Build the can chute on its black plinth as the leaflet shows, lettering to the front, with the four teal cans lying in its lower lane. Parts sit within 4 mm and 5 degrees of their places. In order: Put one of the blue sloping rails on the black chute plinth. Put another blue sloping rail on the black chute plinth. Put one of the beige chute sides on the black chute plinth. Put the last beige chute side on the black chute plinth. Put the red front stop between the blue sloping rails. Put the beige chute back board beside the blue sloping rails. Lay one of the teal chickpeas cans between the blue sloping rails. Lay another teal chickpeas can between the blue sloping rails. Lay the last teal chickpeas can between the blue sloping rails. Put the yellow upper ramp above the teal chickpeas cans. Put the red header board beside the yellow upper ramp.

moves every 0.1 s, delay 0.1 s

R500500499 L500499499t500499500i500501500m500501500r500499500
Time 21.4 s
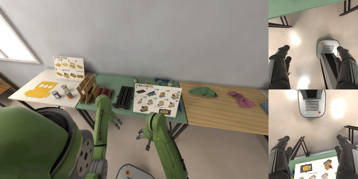C547 R525664293500600500408500539126t518426647i518574647m482574647r482426647e549619222 L458672327500600500592500462126t518574647i518426647m482426647r482574647e459630252

R504497501501498499500t500506500i500494500m500494500r500506500 Lt500494500i500506500m500506500r500494500
R510492505501496498500t500512500i500489500m500489500r500511500e499499503 L500500499t500488500i500512500m500512500r500488500
R519484511503492495500i500489500m500489500r500511500e499498506 Lt500488500i500512500m500512500r500488500
R529477516504488493500t500509499i500489499m500489499r500511499e498497509 Lt500491500i500511500m500511500r500489500
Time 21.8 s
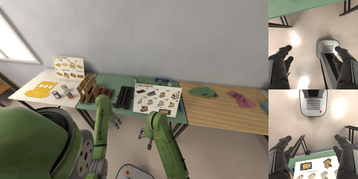C547 R529660296503600502406502533111t518437647i518564647m482564647r482436647e549618223 L458672327500600500592500462111t518563647i518437647m482437647r482563647e459629252

R536472520505485491500t500506500i500489500m500489500r500511500e499495510 Lt500494500i500511500m500511500r500489500
R539471522505484490500t500505500i500489500m500489500r500511500e499496512 Lt500495500i500511500m500511500r500489500
R540469522506484489500t500506500i500488500m500488500r500512500e500495511 Lt500495500i500511500m500511500r500489500
R540469522506484489500t500507500i500489500m500489500r500511500e500496512 Lt500494500i500511500m500511500r500489500
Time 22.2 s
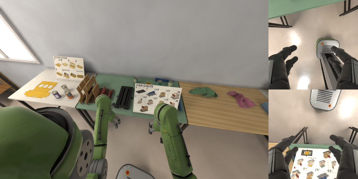C547 R545649305514598511402513512091t518444647i518551647m482551647r482449647e549616227 L458672327500600500592500462091t518556647i518449647m482449647r482551647e459629252

R500499499500500500500t500508500i500489500m500489500r500511500e500500500 Lt500493500i500511500m500511500r500489500
Rt500508500i500488500m500488500r500512500 Lt500492500i500511500m500511500r500489500
Rt500509500i500488500m500488500r500512500 Lt500491500i500512500m500512500r500488500
Rt500509500i500488500m500488500r500512500 Lt500491500i500512500m500512500r500488500
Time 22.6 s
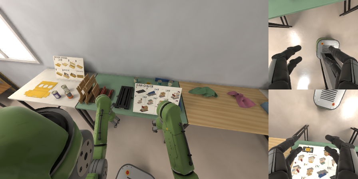C547 R545648305515598511402513512068t518454647i518538647m482538647r482462647e549616228 L458672327500600500592500462069t518547647i518462647m482462647r482538647e459629252

Rt500509500i500488500m500488500r500512500 Lt500491500i500512500m500512500r500488500
Rt500510500i500488500m500488500r500512500 Lt500490500i500512500m500512500r500488500
Rt500512500i500494500m500494500r500506500 Lt500488500i500506500m500506500r500494500
Rt500512500i500495500m500495500r500505500 Lt500488500i500505500m500505500r500495500
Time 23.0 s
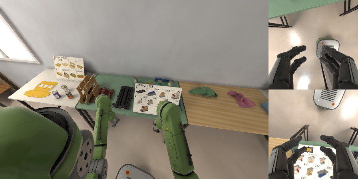C547 R545648305514598511402513512043t518466647i518525647m482525647r482475647e549616228 L458672327500600500592500462044t518535647i518475647m482475647r482525647e459629252

Rt500512500 Lt500488500
Rt500503499i500491498m500491498r500509498 Lt500496499i500509498m500509498r500491498
Rt500509497i500482494m500482494r500518494 Lt500490496i500518494m500518494r500482494
R503499500500499500500t500502499i500498499m500498499r500502499 L500499503t500497499i500503499m500503499r500497499
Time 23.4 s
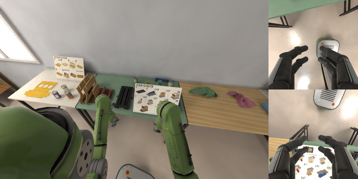C547 R545648305514598511402513512025t518476646i518517645m482517645r482483645e549616228 L458672327500600500592500462025t518524646i518483645m482483645r482517645e459629252

R508497504500497499500t500502501i500506502m500506502r500494502 L500499511t500499500i500494501m500494501r500506501
R517494510500493498500i500511503m500511503e501499508 L500499524t500502502
R528490516499488496500r500494502e502499514 L499498538
R536487520499485495500e503497518 L498490546
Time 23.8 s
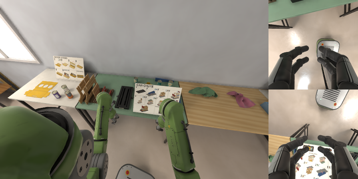C547 R552646309516598512401516502028t518478647i518522646m482522646r482478647e549615231 L458671337500600500592500462028t518522646i518478646m482478646r482522646e459629263

R539484523499484495500e505497523 L498478546
R540483523499483495500 L498467543
R540482521498483494500 L497461539
R540482520499483494500e509492524 L497457536
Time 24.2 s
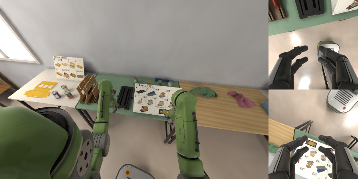C547 R569640318520597513405522478029t518478647i518523646m482523646r482478647e552613240 L457661354500600499592500462029t518522646i518477646m482477646r482523646e459621281

R540481520499483494500 L497456535
R537483519499484495500 L497459533
R532485517499487495500 L497464529
R524489513500490496500 L498472522
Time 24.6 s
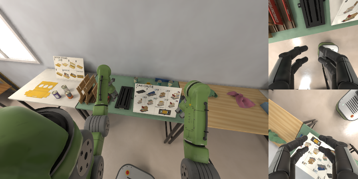C547 R584634326523596516414527457029t518478647i518523646m482523646r482478647e557609249 L456645369500600499592500462029t518522646i518477646m482477646r482523646e458607296

R516492508500493497500 L499481514
R508495503500496498500 L499489506
R503497499
L500498498
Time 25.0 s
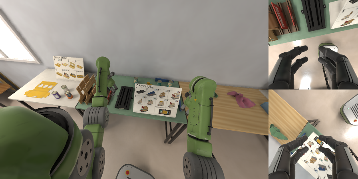C547 R589631328524596517418529451029t518478647i518523646m482523646r482478647e558608251 L456640373500600500592500462029t518522646i518477646m482477646r482523646e458603300

hold
L501499499
hold
hold
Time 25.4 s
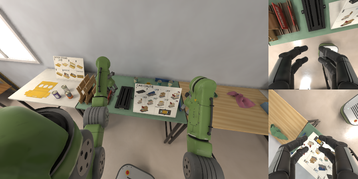C547 R589632329525595517418530451029t518478647i518523646m482523646r482478647e558608251 L456640373500600500592500462029t518522646i518477646m482477646r482523646e458603300

L501499498
hold
hold
hold
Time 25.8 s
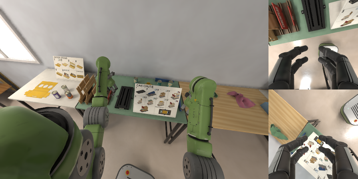C547 R589631329525595517418530451029t518478647i518523646m482523646r482478647e558608251 L456640373500600500592500462029t518522646i518477646m482477646r482523646e458603300

hold
hold
B503501501
B509502503
B516504505
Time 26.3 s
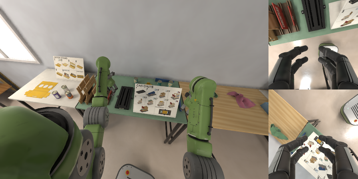C547 R589631329525595517418530451029t518478647i518523646m482523646r482478647e558608253 L456639373500600500592500462029t518522646i518477646m482477646r482523646e458603301

B523506507
B529508509
B535509511
B539511513
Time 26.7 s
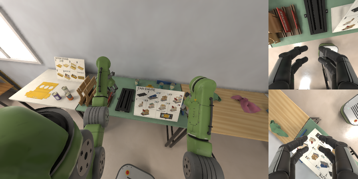C547 R589632329524595517418530451029t518478647i518523646m482523646r482478647e558608252 L456639373500600500592500462029t518522646i518477646m482477646r482523646e458603301

B544512514
B548513515
B552514516
B554515518
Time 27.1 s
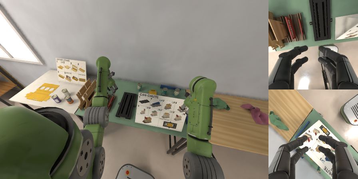C547 R589631329524595517418530451029t518478647i518523646m482523646r482478647e558608252 L456639373500600500592500462029t518522646i518477646m482477646r482523646e458603301

B556515518
B557515518
B558516518
B557516519
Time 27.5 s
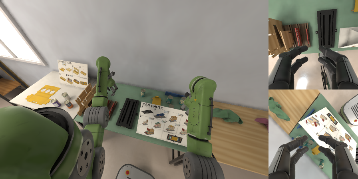C547 R589632329524595517418530451029t518478647i518523646m482523646r482478647e558608251 L456640373500600500592500462029t518522646i518477646m482477646r482523646e458603300

B556515518
B553514517
L500498498 B550513516
B547513515
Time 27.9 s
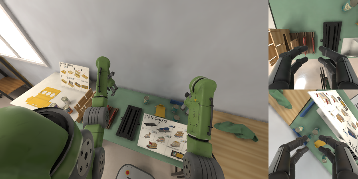C547 R589632328525595517418530451029t518478647i518523646m482523646r482478647e558608250 L456640372500600500592500462029t518522646i518477646m482477646r482523646e458603299

B543511514
B538510512
B532508510
B526507508
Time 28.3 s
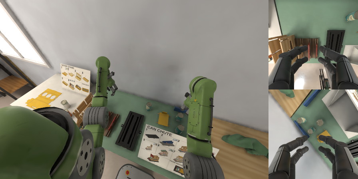C547 R589632328525596517418530451029t518478647i518523646m482523646r482478647e558608250 L456640372500600500592500462029t518522646i518477646m482477646r482523646e458602298

B520506507
B513504505
B506502502
hold
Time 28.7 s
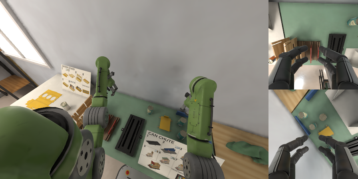C547 R589632328525595517418530451029t518478647i518523646m482523646r482478647e558608249 L456640372500600500592500462029t518522646i518477646m482477646r482523646e458602298

hold
hold
hold
hold
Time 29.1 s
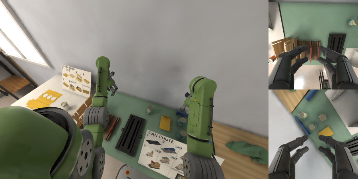C547 R589631329525595517418530451029t518478647i518523646m482523646r482478647e558608252 L456639373500600500592500462029t518522646i518477646m482477646r482523646e458603301

hold
hold
hold
hold
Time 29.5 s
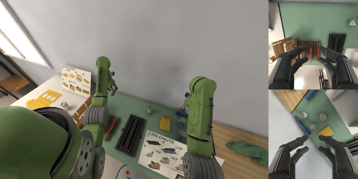C547 R589632328525595517418530451029t518478647i518523646m482523646r482478647e558608251 L456640373500600500592500462029t518522646i518477646m482477646r482523646e458603299

R505505501500498499500 L499496505
R511514505500495499500 L498493515e499488516
R520525512499491498500 L497488529e498476527
R527535517499488496500e505510506 L495483540e497468536
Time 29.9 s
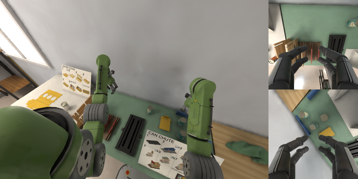C547 R593637332525595518422530445029t518478647i518523646m482523646r482478647e560611253 L455637380500600500592500462029t518522646i518477646m482477646r482523646e458598307

R532540519499486496500 L493480547
R532542518500486496500 L492479547
R533542517500485495500 L493481541502499500500
R533541517500485495500 L495482534
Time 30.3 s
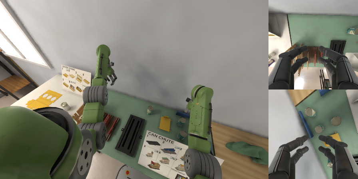C547 R606655339526594520436533430029t518478647i518523646m482523646r482478647e564616255 L452631398500600499593499462029t518522646i518477646m482477646r482523646e456585323

R532541517500485495500 L496487524
R532541517500485495500e508507507 L498491514e499493516
R533542518500485495500 L500495505
R532542518500486496500
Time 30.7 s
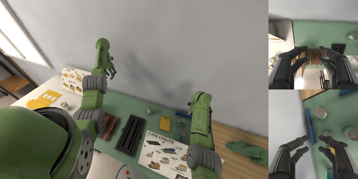C547 R620672347527593524455534418029t518478647i518523646m482523646r482478647e570618261 L451626406500600500593500462029t518522646i518477646m482477646r482523646e455579330

R530542517501487496500
R525542514501489496500
R516537509501493497500 L500499498
R507529503501496499500
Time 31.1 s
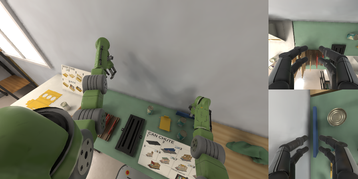C547 R630689353528592527469535412029t518478647i518523646m482523646r482478647e577617268 L451626406500600500593500462029t518522646i518477646m482477646r482523646e455579330

R502521499
R500513498e502506503 Le501498502
R499506499501500499500
hold
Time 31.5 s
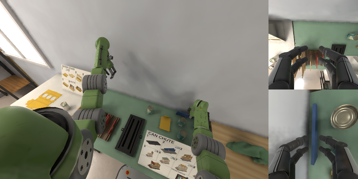C547 R630695354527592528470536411029t518478647i518523646m482523646r482478647e578618269 L451625406500600501593500462029t518522646i518477646m482477646r482523646e455578330

R500499499
hold
hold
hold
R500498498 L500499497
